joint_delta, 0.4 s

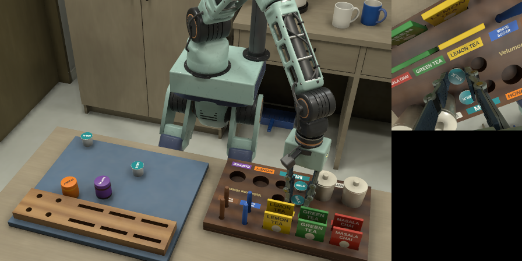R joints -40 40 2 94 -2 46 54, 432 353 54, 1 0 -100, -18 -98 0, 34. Torso joints 338. Base. Camera 1372 365 965, -76 -23 -61, -29 96 0

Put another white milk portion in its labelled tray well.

R500501500500500499500517
